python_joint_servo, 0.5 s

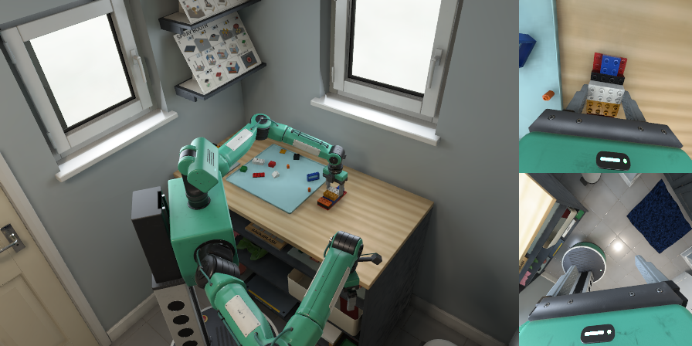R joints 133 71 -115 120 -70 97 -133, 445 -367 272, 0 0 -100, 0 -100 0, 110. L joints 97 44 -113 81 98 -73 69, 673 333 47, 0 0 -100, 58 -81 0, 62. Torso joints 611. Base. Camera 123 -1094 1374, 11 78 -62, 98 -20 -8
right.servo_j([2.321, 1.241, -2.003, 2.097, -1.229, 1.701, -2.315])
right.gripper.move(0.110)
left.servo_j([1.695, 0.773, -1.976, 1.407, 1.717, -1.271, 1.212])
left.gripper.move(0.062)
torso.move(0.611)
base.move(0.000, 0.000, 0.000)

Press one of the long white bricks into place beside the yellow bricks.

right.servo_j([2.326, 1.244, -2.001, 2.101, -1.227, 1.706, -2.312])
left.servo_j([1.701, 0.783, -1.971, 1.427, 1.710, -1.278, 1.223])
left.gripper.move(0.076)
base.move(0.000, 0.000, -0.001)
